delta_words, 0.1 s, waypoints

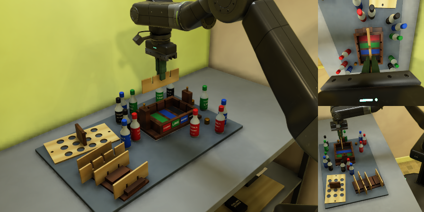R 0 418 980, 0 100 0, -65 0 76, 4. Base. Camera 621, -1 48 88, 100 2 0

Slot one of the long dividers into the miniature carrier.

R right 7 down 58 away 20 ccw 3 close 4 B500500500
